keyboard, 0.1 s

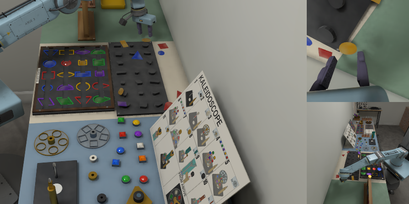R 13 832 1371, 17 98 -6, -80 17 57, 46. Base. Camera 1672, 6 68 73, 100 -8 0

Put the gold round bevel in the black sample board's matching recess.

-
